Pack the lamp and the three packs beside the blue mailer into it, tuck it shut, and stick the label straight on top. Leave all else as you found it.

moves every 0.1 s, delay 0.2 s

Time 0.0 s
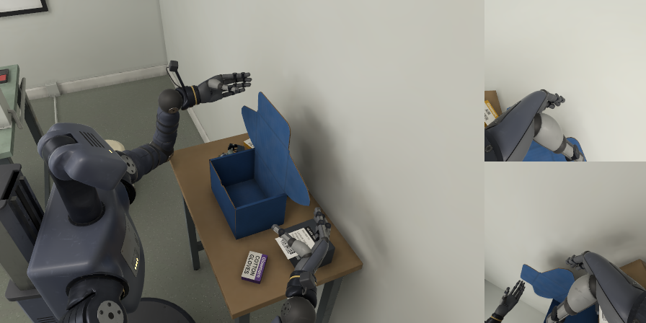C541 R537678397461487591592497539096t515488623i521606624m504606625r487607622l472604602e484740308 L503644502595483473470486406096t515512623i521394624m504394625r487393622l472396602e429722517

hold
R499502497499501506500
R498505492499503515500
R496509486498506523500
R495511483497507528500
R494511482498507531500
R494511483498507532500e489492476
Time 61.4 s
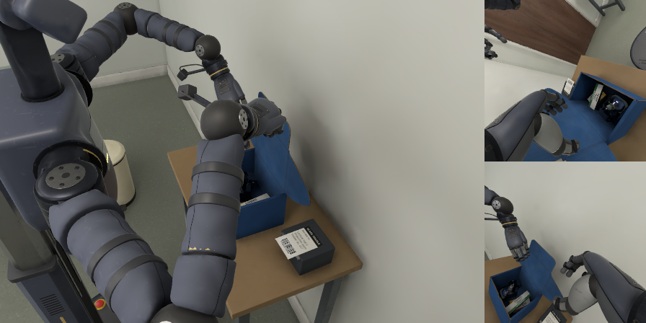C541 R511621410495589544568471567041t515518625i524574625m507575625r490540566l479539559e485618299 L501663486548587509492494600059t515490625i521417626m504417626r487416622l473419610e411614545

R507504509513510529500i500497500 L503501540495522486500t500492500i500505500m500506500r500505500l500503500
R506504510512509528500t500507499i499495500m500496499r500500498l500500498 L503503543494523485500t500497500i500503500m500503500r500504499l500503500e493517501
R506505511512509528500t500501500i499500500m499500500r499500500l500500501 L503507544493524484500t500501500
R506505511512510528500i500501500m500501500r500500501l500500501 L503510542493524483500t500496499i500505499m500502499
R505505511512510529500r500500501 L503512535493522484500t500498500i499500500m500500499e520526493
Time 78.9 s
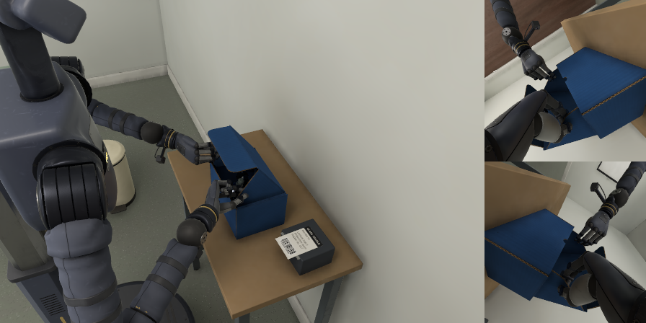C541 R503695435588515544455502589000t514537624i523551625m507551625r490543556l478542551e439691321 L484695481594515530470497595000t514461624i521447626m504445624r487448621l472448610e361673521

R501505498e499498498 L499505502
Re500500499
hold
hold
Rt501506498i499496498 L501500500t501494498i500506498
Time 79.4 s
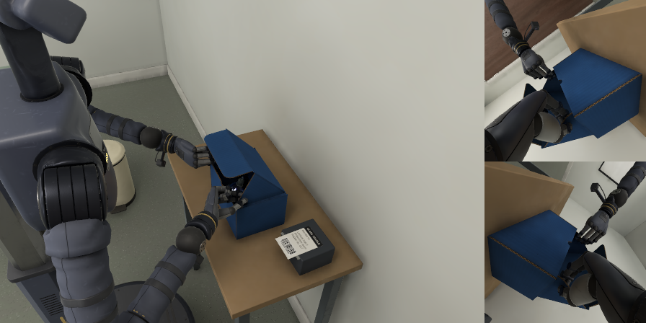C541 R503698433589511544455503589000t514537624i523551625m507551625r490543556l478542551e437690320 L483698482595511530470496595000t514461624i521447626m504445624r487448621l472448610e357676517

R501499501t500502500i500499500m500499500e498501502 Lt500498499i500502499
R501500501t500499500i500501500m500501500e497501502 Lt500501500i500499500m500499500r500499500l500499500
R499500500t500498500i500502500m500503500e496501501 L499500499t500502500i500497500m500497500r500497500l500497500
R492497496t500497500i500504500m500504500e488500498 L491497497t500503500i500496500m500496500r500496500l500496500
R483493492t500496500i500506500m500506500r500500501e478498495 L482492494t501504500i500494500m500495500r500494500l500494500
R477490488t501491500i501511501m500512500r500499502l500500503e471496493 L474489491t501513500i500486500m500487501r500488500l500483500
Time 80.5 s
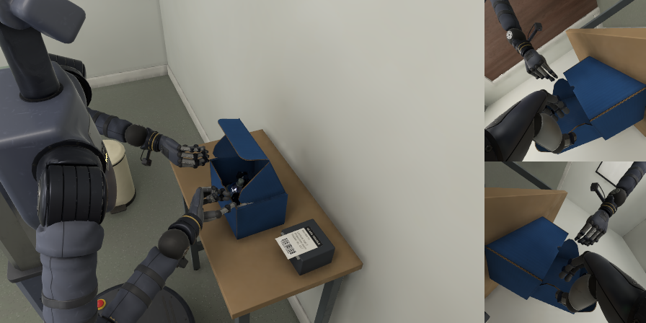C541 R494694427588514545454501589023t515526624i524564625m507565625r490541561l478540555e425688315 L472693477595514527473501596046t515484624i521423626m504424625r487426622l472421611e348671515

R549508488499499528500l500500502e565479489 L512491477473511513500t500510499r500487499l501491495
R552506499497499529500r500500502e564485505 L511486477474510515500r500494499
R550505509497498528500r500501502 L512480478477508517500l501500500
R547505514497498526500 L512475479479507518500l501501501
R543505516498497524500 L512471482482505519500
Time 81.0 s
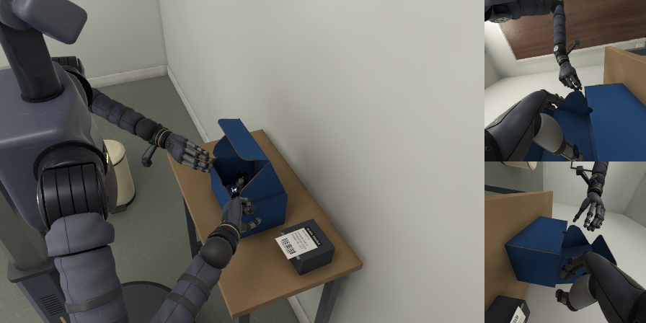C541 R517699419569554547457479588022t515528624i523565625m507565625r490539565l478539559e459676309 L477689463590543494485543589096t515510624i521396625m504396626r487396622l472398603e369663533

R539505516498497522500 L510468484486504520500l500499500
R536505517498496521500 L509467487490502521500e541468518
R536506521499496523500 L510466490492500522500e537473512
R536508525499495524500 L510466492494499523500e536476508
R530511529499494523500 L512469496496498523500e536477505
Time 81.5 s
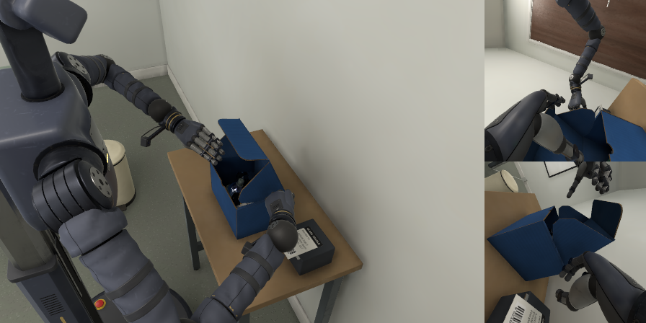C541 R536703427540578548463466586022t515528624i523565625m507565625r490540566l478539559e477677325 L482676454570567475473558577096t515510624i521396625m504396626r487395622l472398603e387651542

R519513533498494522500 L513474500497496523500
R509513535498495521500 L515476503498494523500
R496511534498495517500 L517478506499490525500
R485511531498495513500 L521481509500487527500
R480508522499497507500 L523485510502484527500
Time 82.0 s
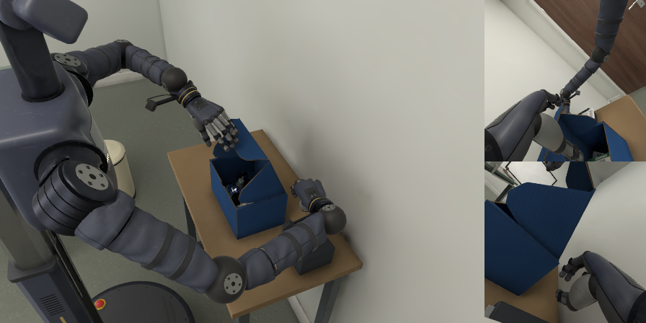C541 R547710446495587549472452583022t515528624i523565625m507565625r490540566l478539559e496670362 L488661453534590474442542570096t515510624i521396625m504396626r487395622l473398604e410637543

R481504513499499503500 L524489511503482527500
R488502505 L523494511504481526500
R496500501500500500500 L523498511505480525500e536478484
L524501512506479524500
L524503512506479523500
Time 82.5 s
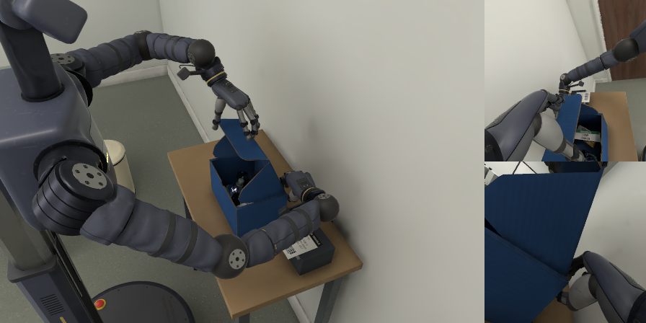C541 R539712455485587547473450583022t515528624i523565625m507565625r490540566l478539559e494671366 L498655458496598481413506549096t515510624i521396625m504396626r487395622l473398604e427629538

L523505511506479523500
L521508511507478523500
L520510510508478522500
L518513509507479522500e528487471
L513515508507480520500e523489474
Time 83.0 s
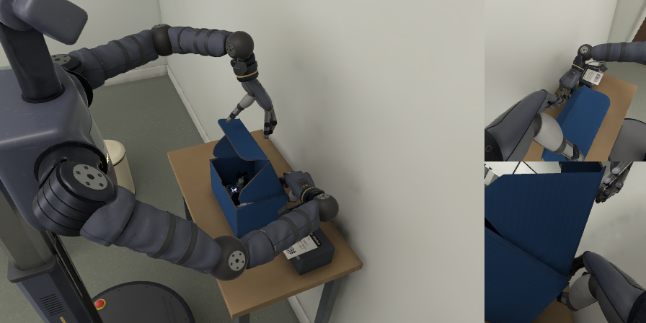C541 R539712454485587547473450583022t515528624i523565625m507565625r490540566l478539559e494672366 L509657464460590483409461510096t515510624i521396625m504396626r487395622l473398604e445620526

L508517506507482518500
L499520501505487513500
L492520497503493508500
L493512498501497503500
hold
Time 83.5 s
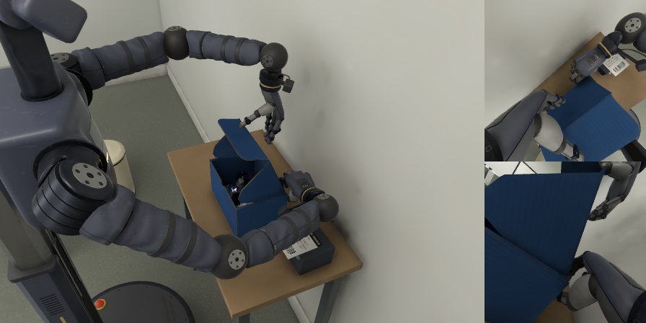C541 R539712454485587547473450583022t515528624i523565625m507565625r490540566l478539559e494671366 L514665467437574475430433475096t515510624i521396625m504396626r487395622l473398604e456618513

L500500500500500500500
hold
hold
R498500500 L493505497502500495500t500493501i500504501m500503500r500504500l500503502
R497499499500499500500 L486510495504500490500t500486501i500512501m500511500r500512500l500510505
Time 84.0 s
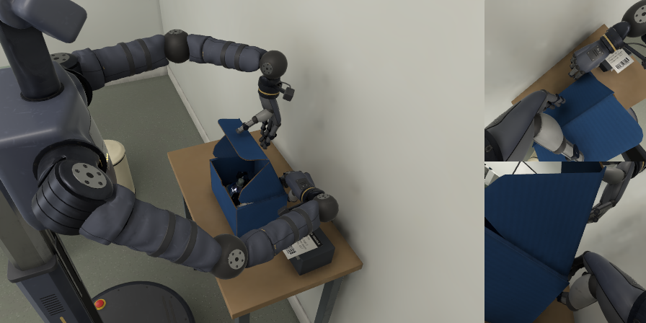C541 R539712454485587547473450583022t515528624i523565625m507565625r490540566l478539559e494671366 L512668467436572474433431473096t515510624i521396625m504396626r487395622l473398604e456619513

R497499499 L483512495506500487500t500487500i500512500m500511500r500512500
L486511495507500485500t500489500i500510499m500511500r500512500l500509503
L489510495507500483500t500504500i500510500m500512500r500512500l500509502e487496515
L490510496506499483500t500496500i500500501m499500500r500504500l500503501
Ri501500500 L491510496506500484500t500488500i500501500m500499499l500499500
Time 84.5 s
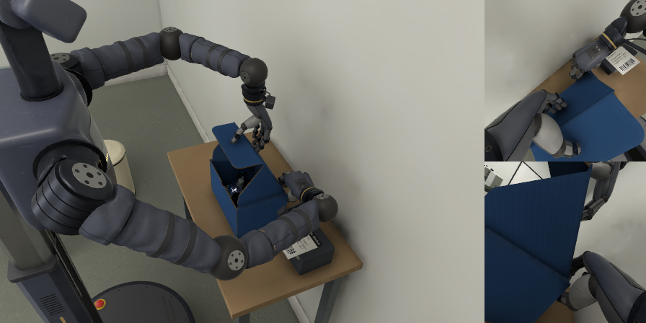C541 R538712454484587547473450582022t515528624i523565625m507565625r490540566l478539559e494671366 L507673465450585481422447468076t515498624i521409625m504407626r487408622l473409608e451620520

L492510496507500485500i500499500m500496500r500498500
L493510497507500485500
L494511498506500485500t501492500i500504500m500502500r500502500l500502500
L495512498506500485500t501494500
L496511498507500485500t501493500i500502500r500502500
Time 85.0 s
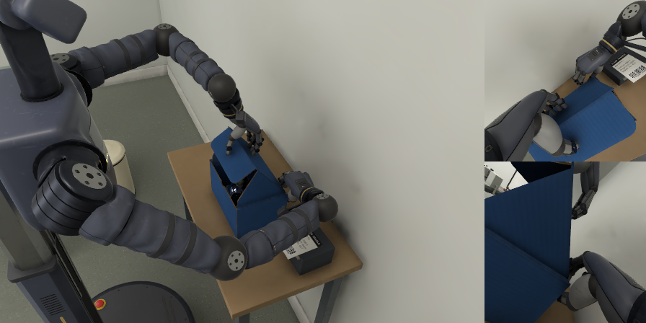C541 R538712454484587547473450582022t515528624i524565625m507565625r490540566l478539559e494671366 L503679463481598492409479463067t514492624i521412626m504409626r487413622l472411609e445621526

L496511499507499486500
Ri500501500 L496511499506499486500
L497511499505500487500t501495500
L498509499504500491500e502506498
L500506500
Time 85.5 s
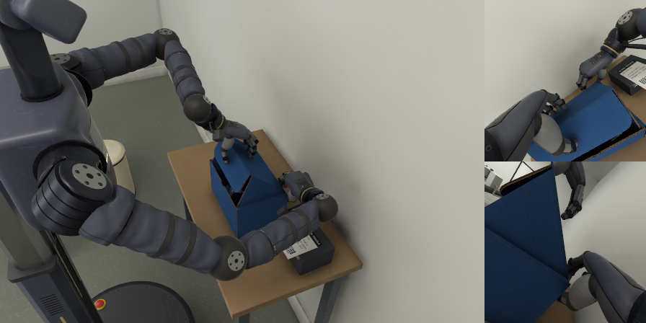C541 R538712454484587547473450582022t515528624i524565625m507565625r490540566l478539559e494671366 L501684462505600502408505462063t514490624i521415626m504411625r487415622l472413609e445624526

hold
Ri500501501
L500500500500500500500
hold
Lt501493500i500503500m500503500r500503500l500503500
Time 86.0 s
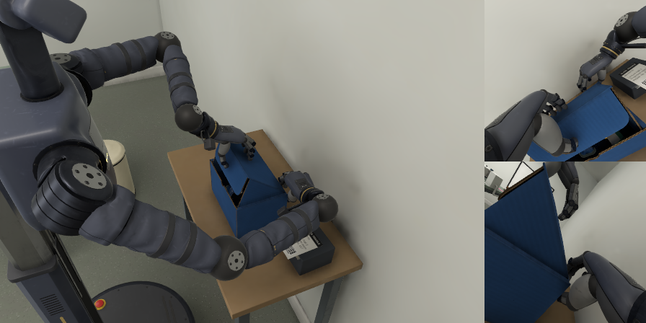C541 R538712454484587547473450582022t515528624i524566625m507565625r490540566l478539559e494671366 L500686462513599505408514463062t514489624i521415626m504411625r487415622l472413609e445626525

hold
Lm500503500r500503500
Ri500499499
L501504501502499497500
L499507501503499494500
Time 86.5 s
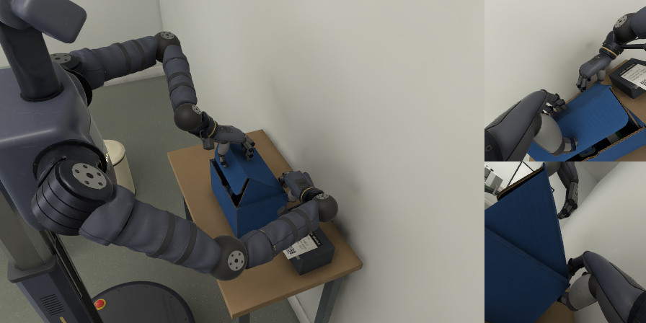C541 R538712454484587547473450582022t515528624i523566626m507565625r490540566l478539559e494671366 L500686461513599504408514463059t514488624i521416626m504414625r487418622l472416609e445626526

L498511500504499492500
L498512500505499491500
L499512501506499490500
Ri501501500 L499513501506499490500
L499513501505499490500e505512492
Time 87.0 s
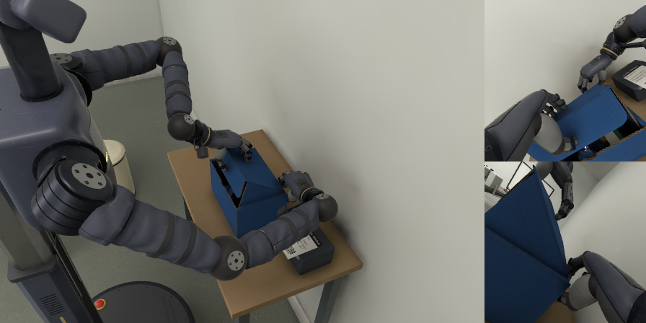C541 R538712454484587547473450582022t515528624i523565625m507565625r490540566l478539559e494671366 L499689461524597509411525463057t514487624i521417626m504414625r487418622l472416609e446630524

L498512500505500490500e505511492
L498511500505500491500e505512490
L498512500505499491500t500493500i500504500m500502500r500503500l500503500
Ri500501501 L499509500503499494500t500494500
Lm500502500
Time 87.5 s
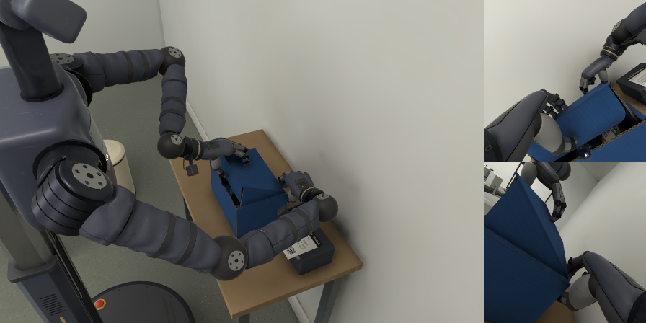C541 R538712454484587547473450582022t515528624i524565625m507565625r490540566l478539559e494671366 L498694461542589517418546466056t515486624i521417626m504414625r487419622l472416609e449638519

L501502502501500499500t501494500m500502500r500501500l500501500
hold
Lt500495500
Ri500499500 Lt500497500i500503500
Rt500499500i500500499m500501500 Lt500498500i500502500
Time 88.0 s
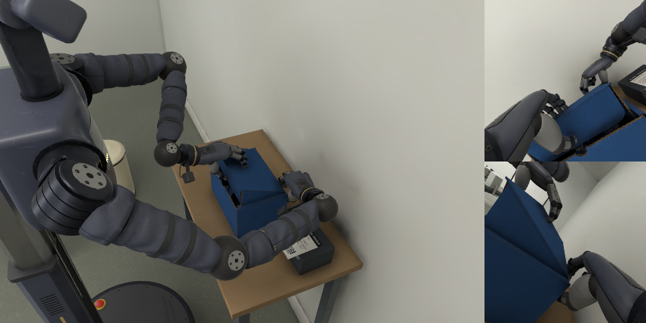C541 R538712454484587547473450582022t515528624i524566626m507565625r490540566l478539559e494671366 L497696460546587518420550467053t515484625i521417626m504416625r487419622l472420609e449639519

Rt500497500i500503499m500503500 L501501501500499503500t500499500i500501500m500501500
R500499500 L500500501498499507500t500499500i500499500m500499500r500499500
Ri500504500 L499499501497499510500t500501500i500498500m500498500r500498500l500498500
R500500500 L498500500496500510500t500501500i500498500m500497500r500497500l500496500
R507498495500501500500 L497501500496500509500t500501500i500497500m500497500r500497500l500496500e498493504
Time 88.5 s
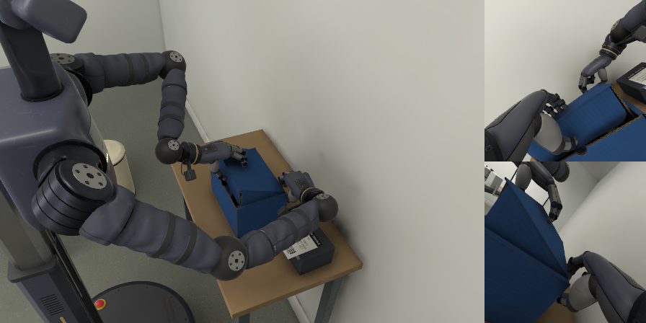C541 R538712454484587547473450582027t515525624i524568625m507568625r490540566l478539559e494671366 L497695460541590517417544466058t515488625i521415626m504415625r487418622l472420609e448638520

R518493488501502500500 L496503499496500509500t500508500i500493500m500492500r500491500l501492500
R524490476504505502500i500499500 L496504499497500509500t501510500i500492500m500492500r500489500l501492499
R523489464508510504500 L496505499497500508500t500508500i500492500m500492500r500492500
R511492455512515505500 L496507498498500506500r500498500l500496499
R495496452515517506500 L497508498499500504500t500500499i500499499m499499500r500501500
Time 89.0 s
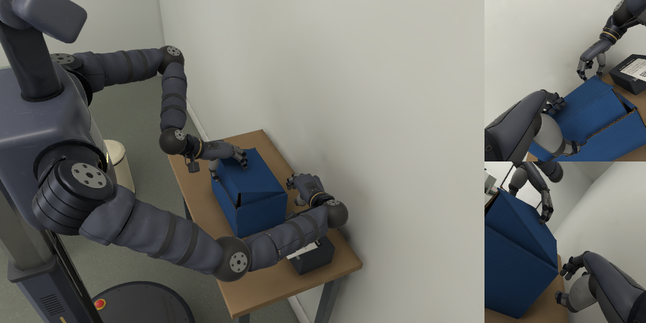C541 R545709447485584551478446582028t515525624i523569625m507568625r490540566l478539559e496669364 L494696460526596511411528463079t515498625i521404626m504404625r487407622l473409608e447636522

R480500453517518507500 L498509499499500503500
R472501456518519508500 L498509499498500503500i500502500m500502501r500501500
R467503459517519508500e433530459 L498509500498500503500i500503500m500503500
R465506461516519507500 L499508500499500503500m500504500
R465512463516519507500 L499507500i500502500m500505500
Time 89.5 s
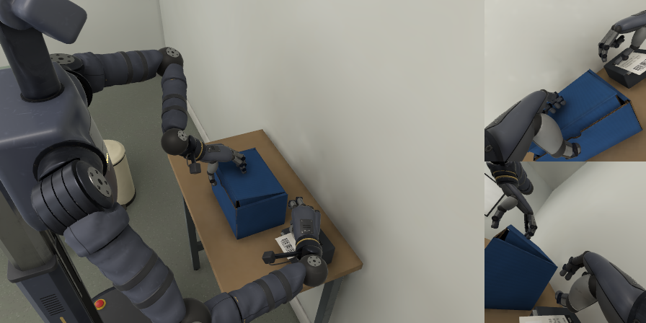C541 R537707421499563578514423562028t515525624i523569625m507568625r490540566l478539559e468686332 L493700459519598508410521463082t515499624i521403625m503401625r487407622l473407608e446637523

R467518464516520507500 L499506500499500502500i500502501m500506501
R473524468514521507500 L499505500i500501501
R480527475513520507500 L500504500m501506501
R493523485510516505500 L500503500i500502500m501506500
R507516496506510503500
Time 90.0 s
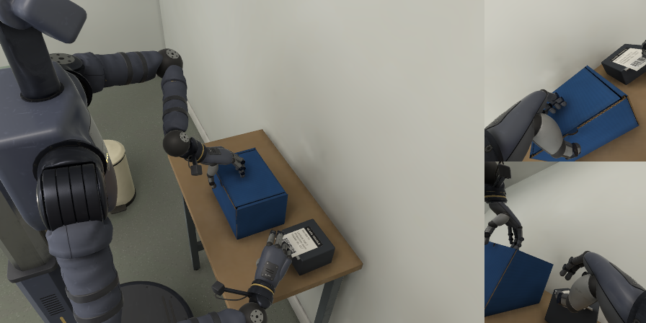C541 R523714405522543587539414533028t515525624i523569625m507568625r490540566l478539559e438694328 L492703459517598507409518463080t515499624i521405626m504403625r487407622l473407608e445638522

R511508502 L500502500500500501500i500502500m500506500
R507503503501501501500
R501501501
hold
Lm500502501
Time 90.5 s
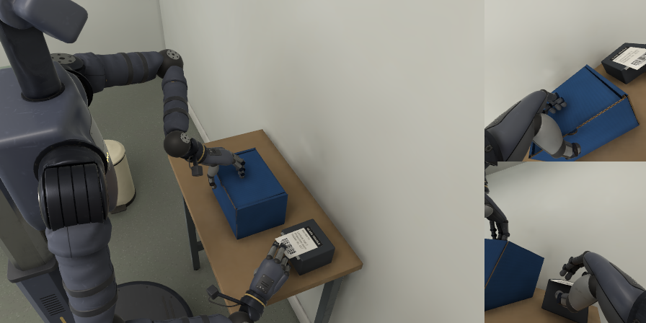C541 R526720403531537587546413520028t515525624i523569625m507568625r490540566l478539559e431698336 L492703459516598507409518463077t515499624i521407626m504406625r487407622l473407608e446639522

L500500500
R502500501t500504500i500497500m500495500 L500497500t500493501i500504500m500507500r500504500l500505501
R510500505500501500500 L500484501500501500500t500486501i500511500m500512500r500511500l500512501e500488504
R518500509t500504500i500496500m500495500 L501471504499504498500i500511500m500512500r500511500l499512501e495478511
R519500510t500504500i500496500m500495500 L505470514498513493500t500490500i500511500m500512500r500511500l499508499e476474527
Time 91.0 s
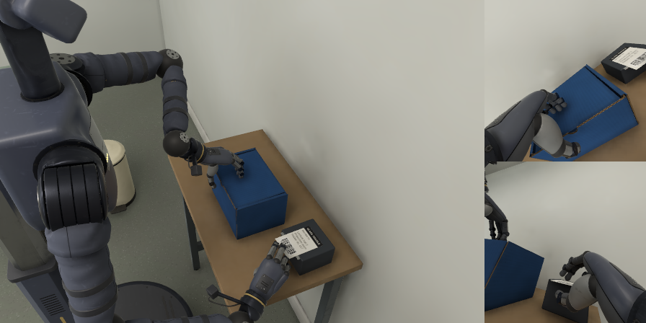C541 R526720403531537587546414520024t515527624i523567625m507566625r490540566l478539559e431698336 L492702459516598507409517463070t515495624i521410626m504412626r487409622l473411609e446639522

R515500508m500495500 L509477524498522489500t500492500i500512500m500513500r500512500l499509499e455475540
Rt500503500i500496500m500495500 L511485530498527487500t500491500i500512500m500513500r500512500l500511500e441480542
R501499502t500504500i500496500m500495500 L512491531497528486500t500490500i500513500m500512500r500513500l500512500e436488536
Ri500496500m500495500 L512493530497528485500t500489500i500506500m500506500r500506500l500505500e439493527
Rt500504500i500496500m500499500 L513494530498528485500t500495499i500506499m500504499r500506500l500504500e445500519
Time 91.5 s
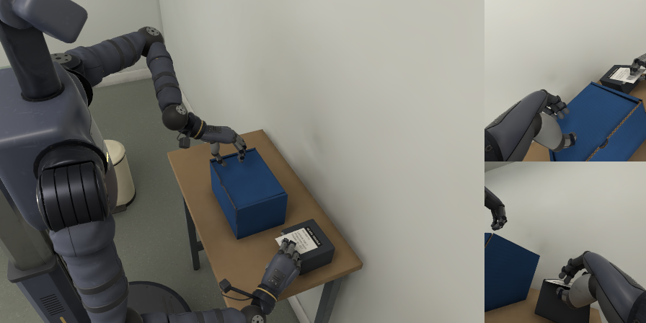C541 R533720407532537587546413520011t515533624i523561625m507558626r490540566l478539559e438698339 L498690470535594493406535498030t515477625i521431626m504434626r487431622l472432609e423626541

Rt500504500i500496500 L513495529498527486500t500497499i500502499
Rt500504500i500496500 L512496528497525488500t500496498i500504499m500502499
Rt500504500i500496500 L510498525498522490500t500501500i500499500m500499500
Rt500499500i500496500 L508500522499518492500t500497500i500501500m500501500
Rt500501500i500498500m499498499 L508499519499516492500t501494499i500503500m500502500
